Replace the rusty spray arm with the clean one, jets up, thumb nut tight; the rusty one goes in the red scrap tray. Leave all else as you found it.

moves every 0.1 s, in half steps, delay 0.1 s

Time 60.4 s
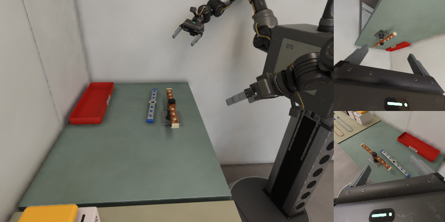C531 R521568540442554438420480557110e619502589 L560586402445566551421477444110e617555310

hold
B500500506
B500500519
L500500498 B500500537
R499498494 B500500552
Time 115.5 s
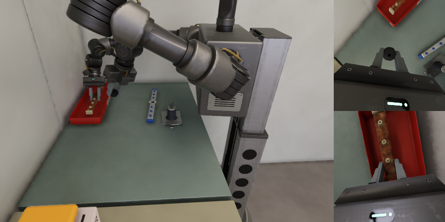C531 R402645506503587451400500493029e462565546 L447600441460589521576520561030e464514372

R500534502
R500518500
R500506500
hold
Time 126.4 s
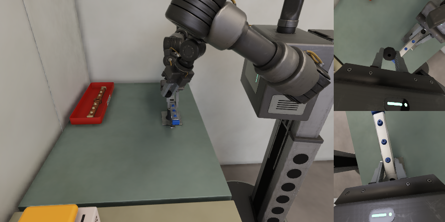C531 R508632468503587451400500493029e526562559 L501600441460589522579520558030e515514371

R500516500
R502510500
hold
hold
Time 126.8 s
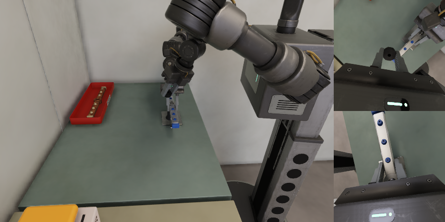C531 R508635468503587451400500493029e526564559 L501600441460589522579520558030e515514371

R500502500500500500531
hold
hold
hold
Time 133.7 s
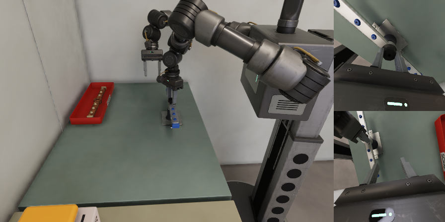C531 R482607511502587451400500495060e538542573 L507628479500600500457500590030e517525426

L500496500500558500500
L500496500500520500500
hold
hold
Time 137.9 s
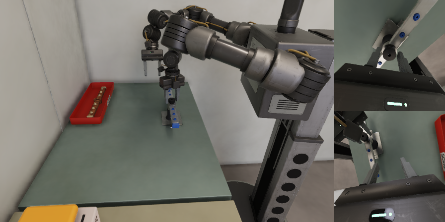C531 R482607511502587451400500495060e538542573 L507628480500600500585500553046e511538422

hold
L500500498500496500500
hold
L502500500500500500460
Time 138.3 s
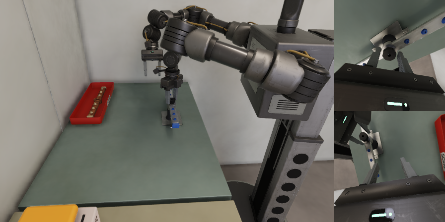C531 R482607511502587451400500495060e538542573 L507628480500600500565500576046e510540421

L500500500500500500460
L500500500500500500460
L500500498500500500464
L502500498500504500500
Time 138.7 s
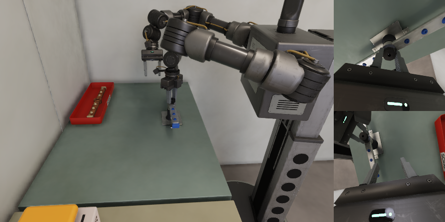C531 R482607511502587451400500495060e538542573 L507628480500600500565500576031e510540421

L502500498500536500500
L502500498500576500500e509476506
L502500498500598500500
L500500498500604500500
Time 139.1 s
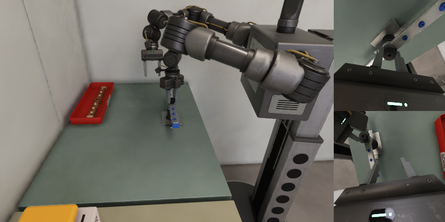C531 R482607511502587451400500495060e538542573 L507628480500600500588500547030e512536422

L500500498500606500500
L500500498500604500500e513472508
L500500498500602500500
L500500498500604500500
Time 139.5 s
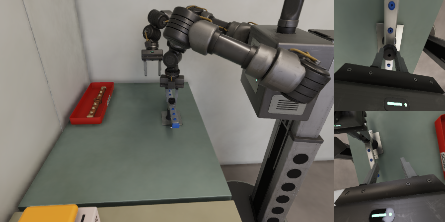C531 R482607511502587451400500495060e538542573 L507628480500600500596500471030e514531424

L500500498500606500500e515472509
L500500498500604500500
L500500498500604500500e509486506
L500500498500604500500
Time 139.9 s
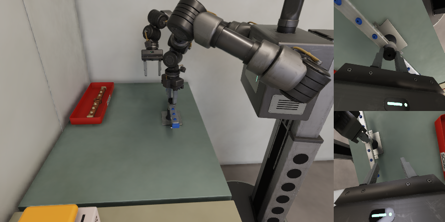C531 R482607511502587451400500495060e538542573 L507628480500600500546500411030e517527426

L498500498500602500500e498500498
L498500500500602500500e495506495
L498500500500602500500e498502498
L500500500500604500500
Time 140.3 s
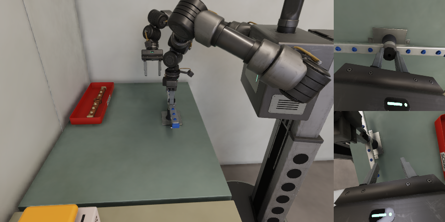C531 R482607511502587451400500495060e538542573 L507628479500600500470500405030e517527426

L500500500500604500500e502496500
L500500500500602500500e495506495
L500500500500602498500
L500500500500604498500e500500500
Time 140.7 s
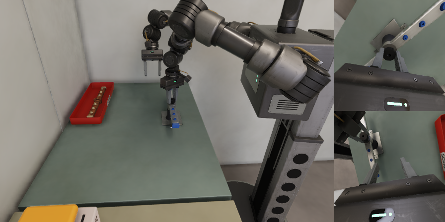C531 R482607511502587451400500495060e538542573 L507629479500600500411500454030e517526426

L500500500500604500500e496506497
L500500500500602500500e498504500
L500500500500604498500e502498502
L502500500500604500500e502498502
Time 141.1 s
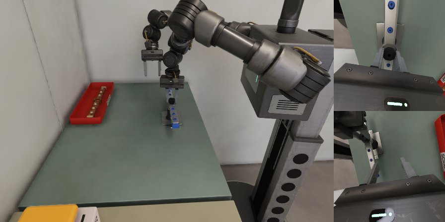C531 R482607511502587451400500495060e538542573 L507629479500600500404500529030e517526426

L502500500500604500500e500500500
L502500500500604498500e500500500
L502500500500604500500e498504500
L502500500500602500500
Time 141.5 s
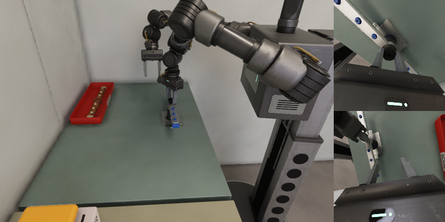C531 R482607511502587451400500495060e538542573 L507629479500600500445500583030e517526426

L502500500500568500500
L502500500500526500500
hold
L502500498500500500500
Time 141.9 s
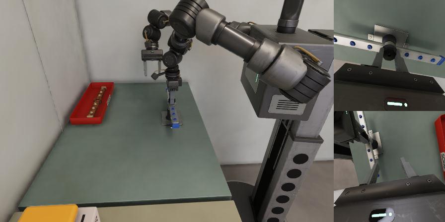C531 R482607511502587451400500495060e538542573 L507629479500600500493500600030e518525426

hold
L502500498500500500516
hold
hold
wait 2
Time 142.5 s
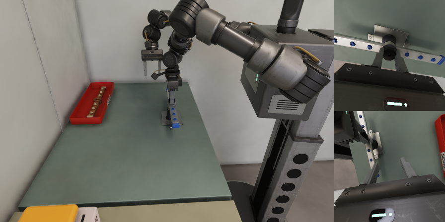C531 R482607511502587451400500495060e538542573 L507629479500600500493500600033e518525426

hold
L500500500500496500500
L500500500500464500500
L500500500500424500500
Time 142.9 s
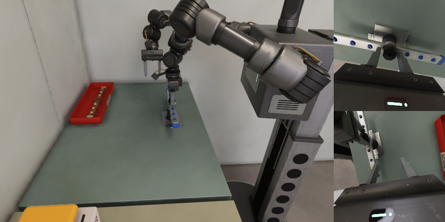C531 R482607511502587451400500495060e538542573 L508629479500600500482500598046e517526426

L500500500500402500500
L500500500500398500500
L498500500500396500500
L500500500500396500500
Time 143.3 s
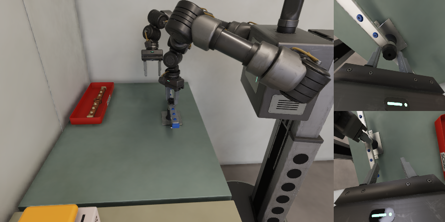C531 R482607511502587451400500495060e538542573 L507629479500600500419500558046e514531424

L502500500500396500500
L500500500500398500500
L500500498500396500500
L500500498500396500500
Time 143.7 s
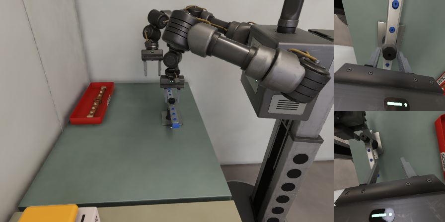C531 R482607511502587451400500495060e538542573 L507629479500600500401500484046e511537422

L500500500500396500500e498508500
L500500500500398500500
L502498500500398500500e500502502
L502500500500396500500e502496502
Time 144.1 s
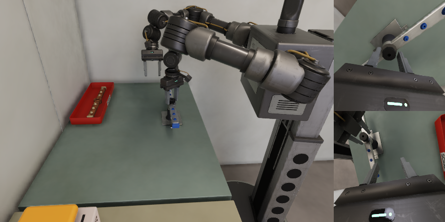C531 R482607511502587451400500495060e538542573 L507629479500600500441500419046e510539422

L500500500500396500500e502498502
L500500500500398500500e500500500
L500500500500396500500e500500500
L500500500500398500500e500498500
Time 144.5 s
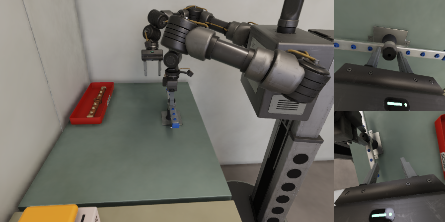C531 R482607511502587451400500495060e538542573 L507629479500600500516500401046e511539422

L500500500500398500500e500500500
L500498500500396500500e502498502
L502500500500396498500e500500500
L500500500500398500500e500500500
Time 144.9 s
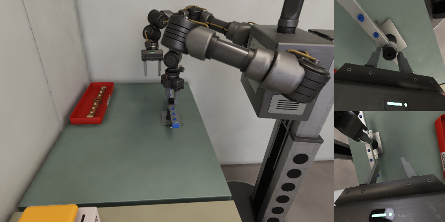C531 R482607511502587451400500495060e538542573 L507629480500600500575500434046e511538422

L500500498500398500500e500500500
L500498498500396500500e500500500
L500498500500396500500e498506500
L500500500500396500500e500500500
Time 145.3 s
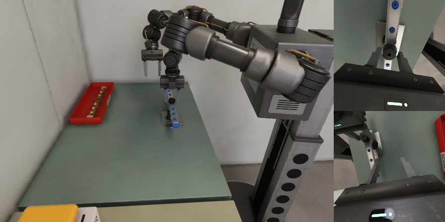C531 R482607511502587451400500495060e538542573 L507629479500600500600500506046e511538422

L500500500500398500500
L500500500500400500500e496514499
L500500498500432498500
L500500498500472500500
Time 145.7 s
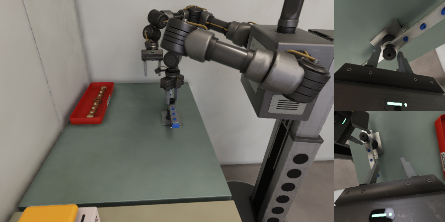C531 R482607511502587451400500495060e538542573 L507629479500600500567500574046e510541421

hold
hold
L502500500500502500460
L500500500500500500460
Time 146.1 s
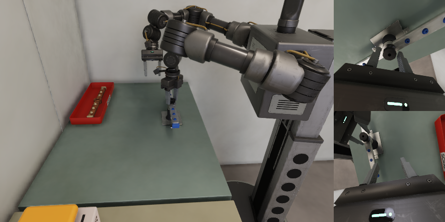C531 R482607511502587451400500495060e538542573 L507629479500600500565500576046e510541421

L500500500500500500460
L500500500500500500460
hold
hold
L500500500500504500500
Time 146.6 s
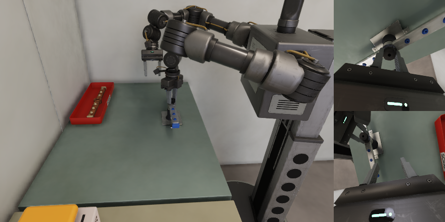C531 R482607511502587451400500495060e538542573 L507629479500600500565500576030e510541422

L500500500500536500500
L500500500500576500500
L500500500500598500500e508474501
L500500500500602500500
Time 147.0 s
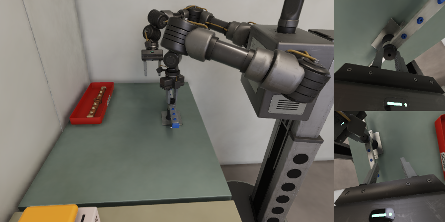C531 R482607511502587451400500495060e538542573 L507629479500600500593500538030e511538422

L500500500500604500500
L500500500500606500500
L500500500500604500500e513472508
L500500500500602500500
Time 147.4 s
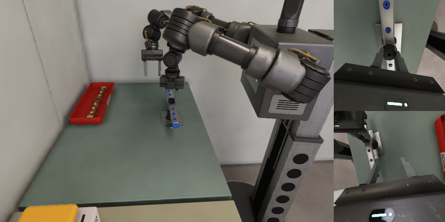C531 R482607511502587451400500495060e538542573 L507629479500600500595500469030e512534423

L500500500500602500500
L500500500500604500500e516474511
L500500500500604500500
L500500500500604500500e507490505
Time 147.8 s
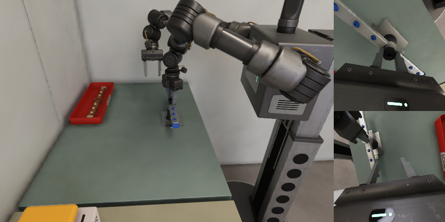C531 R482607511502587451400500495060e538542573 L507629479500600500537500407030e516527426

L500500500500604500500
L500500500500602500500e500498500
L500500500500604500500e498502500
L500500500500602500500e498502500
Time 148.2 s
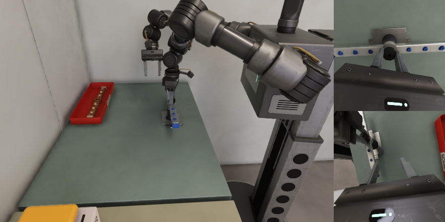C531 R482607511502587451400500495060e538542573 L507629479500600500470500405030e517526426

L500500500500602500500e498502498
L500500500500604500500e500500500
L500500500500604500500e500502500
L500500500500602500500
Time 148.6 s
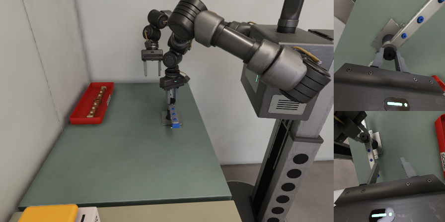C531 R482607511502587451400500495060e538542573 L507629479500600500407500463030e517527426

L500500498500602500500e500500500
L500500500500604500500e498502498
L500500500500602500500e500500500
L500500500500604500500e498502498
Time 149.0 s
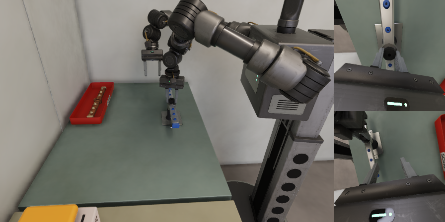C531 R482607511502587451400500495060e538542573 L507629479500600500408500539030e517526426

L500500500500604500500
L500500500500604500500e498500498
L500500500500604500500
L500500500500600500500
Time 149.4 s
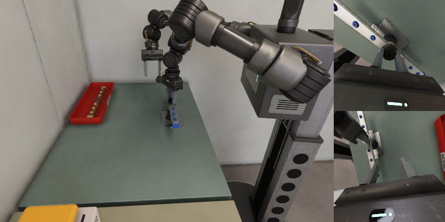C531 R482607511502587451400500495060e538542573 L507629479500600500463500593030e517526426

L500500500500568500500
L500500500500528500500
hold
hold
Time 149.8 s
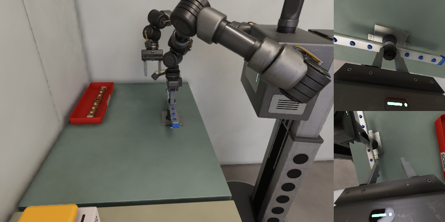C531 R482607511502587451400500495060e538542573 L507629479500600500493500600030e519524427

L500500500500500500516
hold
hold
L500500498
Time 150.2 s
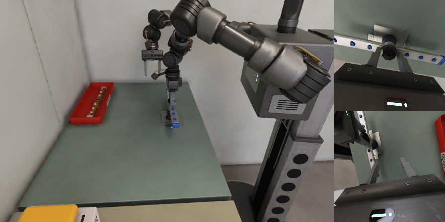C531 R482607511502587451400500495060e538542573 L507629480500600500493500600046e519524428

L500500498500484500500
L500500500500444500500
L500500500500410500500
L500500500500396500500
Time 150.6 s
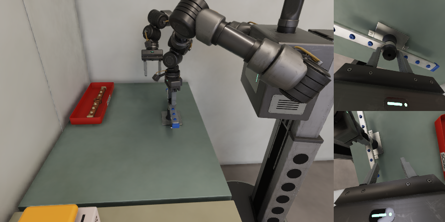C531 R482607511502587451400500495060e538542573 L507629479500600500456500590046e517527426

L500500500500396500500
L502500500500396500500
L502500498500396500500
L500500498500398500500
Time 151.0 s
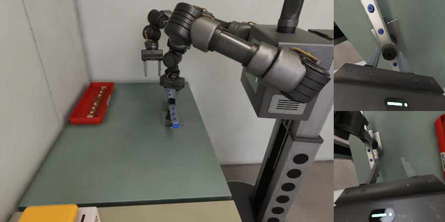C531 R482607511502587451400500495060e538542573 L508629479501600500405501532046e513533424

L498500500500398500500
L500500500500396500500
L502500500500396500500
L502500500500398500500e496514499
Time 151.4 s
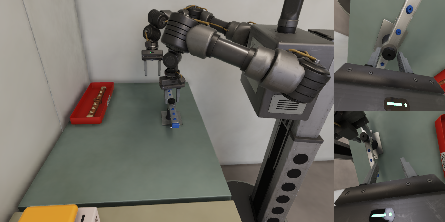C531 R482607511502587451400500495060e538542573 L507629479501600501410501456046e511538422

L500500500498398500500e502500502
L500498500498396500500e502498502
L500500500500396502500e500498500
L500500500500396502500e500500500
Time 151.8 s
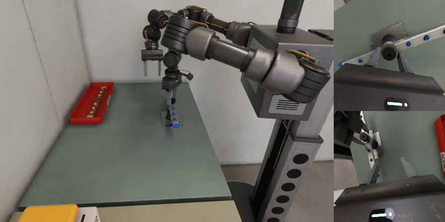C531 R482607511502587451400500495060e538542573 L507629479500600500459500409046e511539422

L500500500500396500500e502498502
L500500500500396498500
L500500500500398500500e500500500
L500500498500396500500
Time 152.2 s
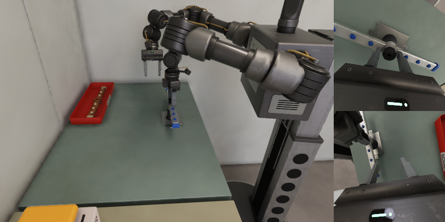C531 R482607511502587451400500495060e538542573 L507629480500600500543500410046e511539422

L502498498500396500500e500496498
L500500500500396500500e502496502
L500500500498396500500e504492503
L502500500500398500500
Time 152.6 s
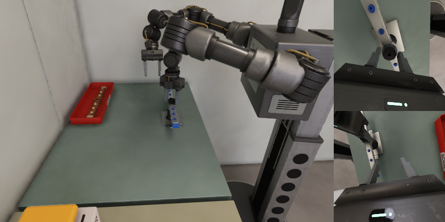C531 R482607511502587451400500495060e538542573 L507629479500600500595500467046e511539422

L500498500500396500500e500500500
L500500498500398498500e500498500
L500500498500396500500e502494500
L500500500500396500500
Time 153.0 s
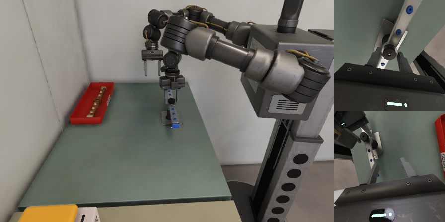C531 R482607511502587451400500495060e538542573 L507629479500600500594500535046e511539422

L500498500500414500500e496510497
L500500500500454500500
hold
hold
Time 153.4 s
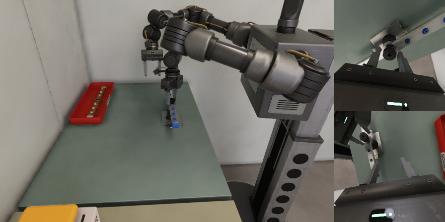C531 R482607511502587451400500495060e538542573 L507629479500600500565500576046e510540422

L500500500500500500460
L500500500500500500460
L500500500500500500460
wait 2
L502500498500500500462
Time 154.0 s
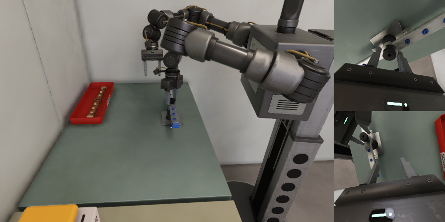C531 R482607511502587451400500495060e538542573 L507629480500600500565500576031e510540422

hold
hold
L502500498500504500500
L502500498500536500500
